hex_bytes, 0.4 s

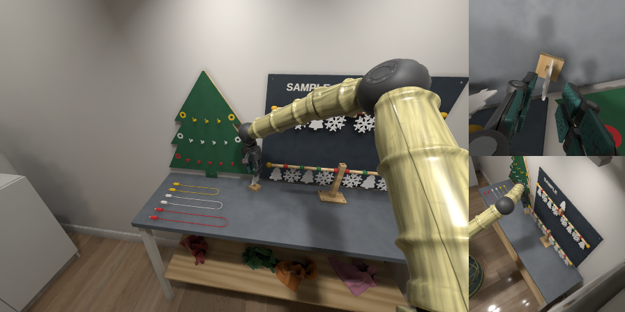R 101 526 765, 18 97 18, -74 1 67, 36. Base. Head -6 30. Camera 655, 0 50 86, 100 0 0

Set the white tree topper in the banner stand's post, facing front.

79B8069F384D80581DACB800800800800800
